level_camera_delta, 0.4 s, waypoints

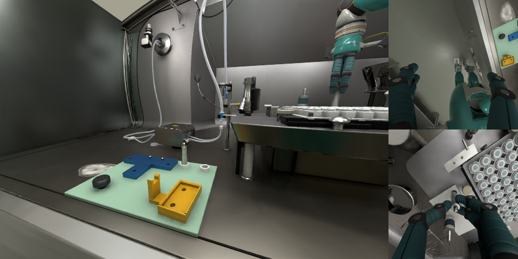R 466 -43 438, -1 100 -2, -73 -2 -68, 5, tips 0 -11 145, 12 12 146, -12 10 146. L -338 -157 -22, 0 100 0, 71 0 71, 126, tips 0 75 145, 12 -74 147, -12 -74 147. Base. Head -45 12. Camera 1091, 0 21 98, 100 0 0

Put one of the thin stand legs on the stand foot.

R500519500497500503495t500508496i500492497m500495498 L500500500 B500500500
